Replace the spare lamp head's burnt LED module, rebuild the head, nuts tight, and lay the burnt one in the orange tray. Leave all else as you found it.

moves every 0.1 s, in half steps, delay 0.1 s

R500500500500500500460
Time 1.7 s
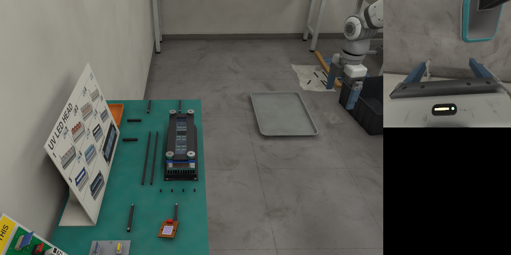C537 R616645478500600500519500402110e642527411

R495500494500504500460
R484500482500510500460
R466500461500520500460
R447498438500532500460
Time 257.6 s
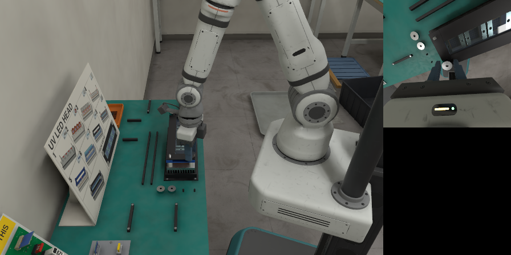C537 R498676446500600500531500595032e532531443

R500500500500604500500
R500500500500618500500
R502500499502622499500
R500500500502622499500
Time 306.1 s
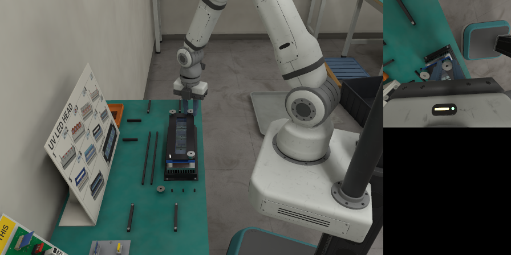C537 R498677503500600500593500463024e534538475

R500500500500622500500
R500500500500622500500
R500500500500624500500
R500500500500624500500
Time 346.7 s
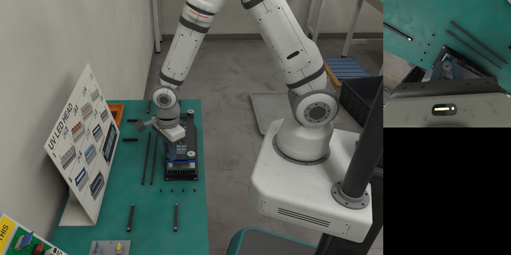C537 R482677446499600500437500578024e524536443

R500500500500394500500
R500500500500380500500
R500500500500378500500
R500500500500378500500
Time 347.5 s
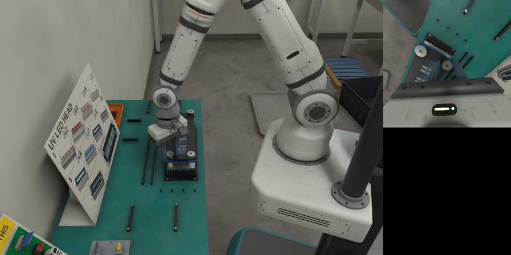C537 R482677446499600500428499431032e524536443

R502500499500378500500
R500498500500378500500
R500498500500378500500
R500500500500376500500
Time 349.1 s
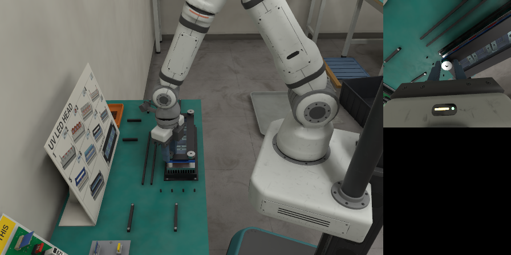C537 R482677446500600500543500590032e524536443

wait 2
R500500500500500500500
hold
R500500500500502500468
R500500500500518500500
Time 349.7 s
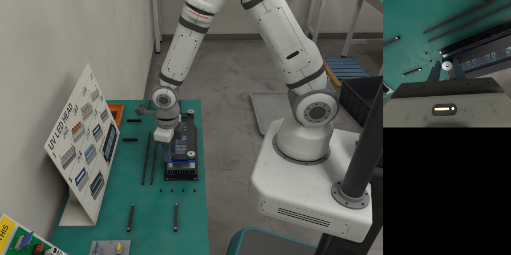C537 R482677446500600500529500596032e524536443

R500500500500538500500
R501498502500568500500
R500500500500594500500
R500500500500608500500
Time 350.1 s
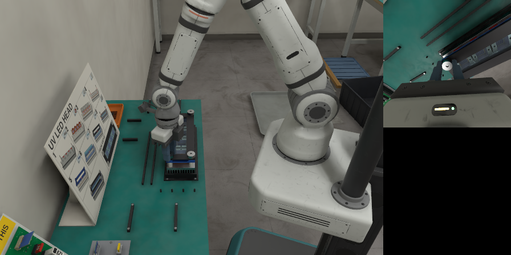C537 R482677446500600500554500584024e524536443

R500500500500610500500
R500500500500610500500
R500498500500610500500
R500500500500610500500
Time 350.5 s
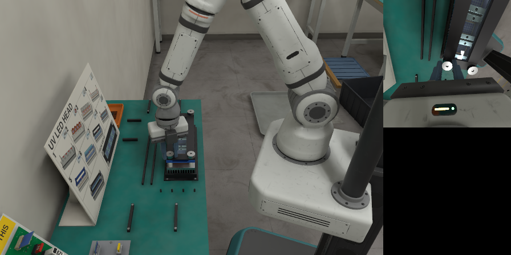C537 R482677446500600500598500521024e524536443

R500500500500610500500
R500498500502612499500
R499498498502612499500
R499498498500610500500
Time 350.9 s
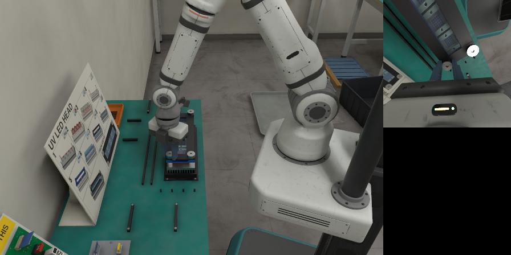C537 R482677446500600500588500452024e524536443

R499500498500610500500
R499500498501610502500
R498500501501610502500
R498500501500612500500
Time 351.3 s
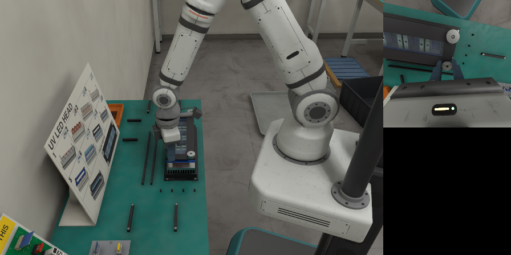C537 R482677446500600500516500401024e524536443

R498498501500612500500
R498498501500610500500
R498500501500610500500
R498500501500610500500
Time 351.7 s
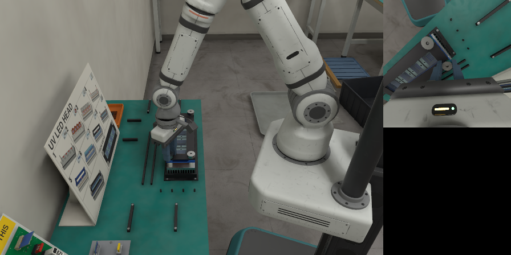C537 R482677446500600500440500420024e524536443

R498500501502610499500
R498500501502610499500
R498498501502610499500
R500500503500604500500
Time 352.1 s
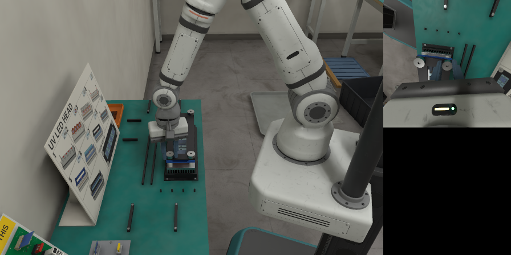C537 R482677446500600500401500488024e524536443

R500500503500598500500
R501500502500590500500
R501500502500582500500
R500500500500566500500
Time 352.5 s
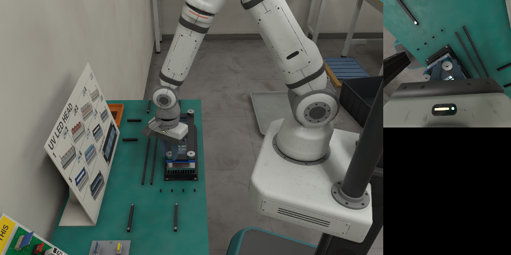C537 R482677446500600500413500549025e524536443

R500500500500550500500
R500500500500528500500
hold
hold
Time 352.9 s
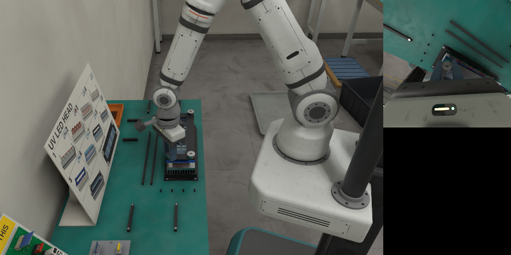C537 R482677446500600500442500582023e524536443

R500500500500544500500
R500500500502580499500
R500500500502564499500
R500500500500528500500
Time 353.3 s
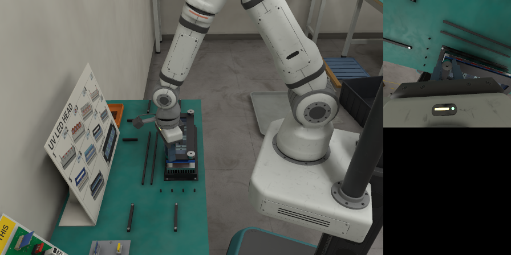C537 R482677446500600500459500591023e524536443

hold
hold
R500498500500504500521
R500496500
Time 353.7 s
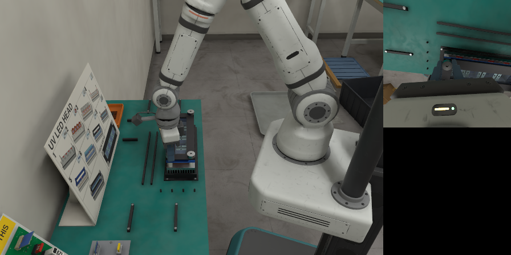C537 R482677446500600500477500597023e524536443

hold
R500494500
R500486500
R500474500500498500500
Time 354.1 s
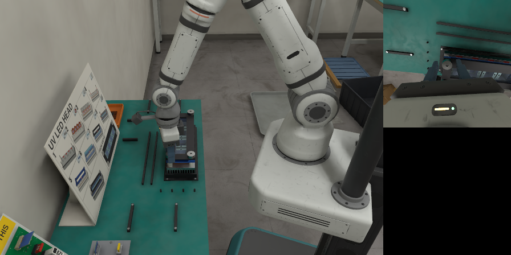C537 R482676446500600500478500598044e524536443

R500452500500488500500
R501430502500470500500
R505410503500442500500
R511400506500418500500
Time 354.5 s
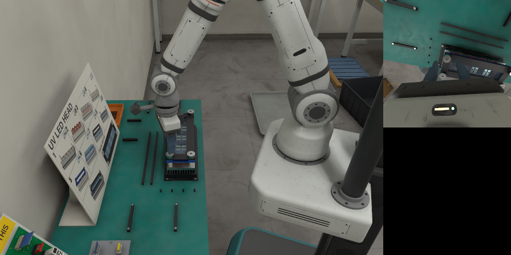C537 R482664446500600500464500593044e533531442

R519404516500402500500
R527418522499396498500
R539444530499392498500
R547466536500390500500
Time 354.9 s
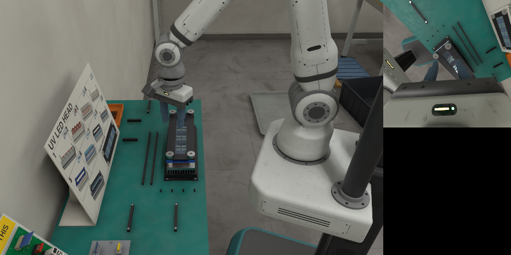C537 R486645450499600500411500546044e551523442

R558484543502390499500
R563494549502392499500
R566500552500392500500
R564500550500390500500
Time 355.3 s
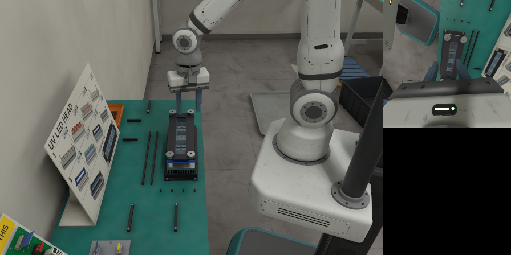C537 R499643459499600500405500469044e563521442

R560500546502390499500
R554500541502390499500
R543500534502396499500
R532500525502406499500
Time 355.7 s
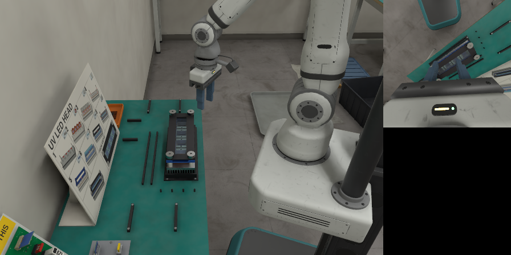C537 R511643469499600500456500410044e571520442

R522500516502430499500
R513500510500456500500
R505500506500478500500
hold
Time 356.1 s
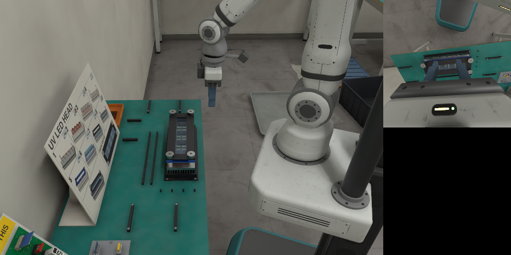C537 R515643472499600500499500400044e574520441

hold
R500500500
hold
hold
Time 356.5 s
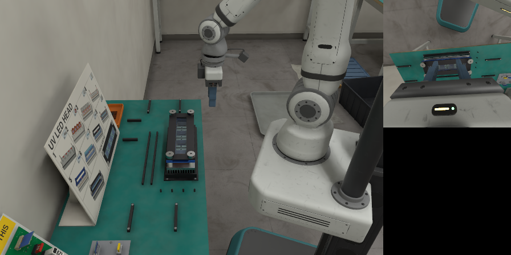C537 R515643472500600500500500400044e574520441

hold
hold
hold
hold
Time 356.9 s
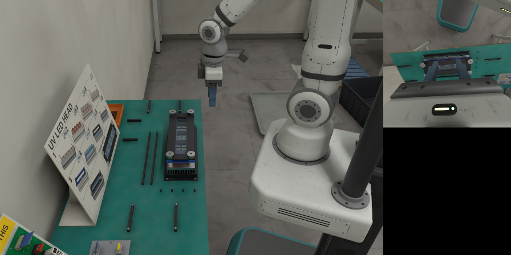C537 R515643472500600500500500400044e574520441

hold
hold
hold
hold
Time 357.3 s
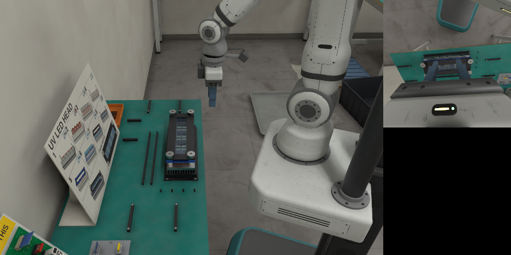C537 R515643472500600500500500400044e574520441

done
